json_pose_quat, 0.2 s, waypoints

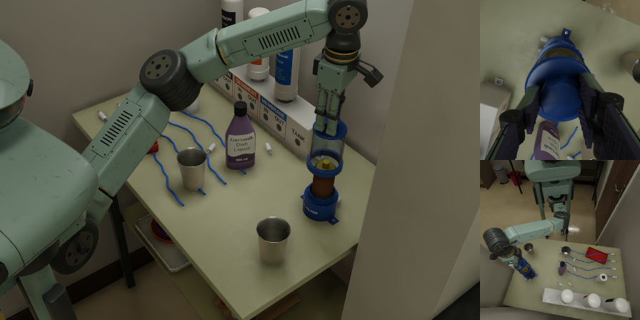R 718 -296 270, -1 0 -100, -100 -2 1, 36. Base. Camera -130 -639 963, 62 41 -67, 56 -83 0
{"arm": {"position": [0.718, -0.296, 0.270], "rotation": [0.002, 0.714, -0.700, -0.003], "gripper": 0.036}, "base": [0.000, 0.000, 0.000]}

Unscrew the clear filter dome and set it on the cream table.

{"arm": {"position": [0.708, -0.272, 0.295], "rotation": [-0.001, 0.767, -0.642, 0.002], "gripper": 0.000}}
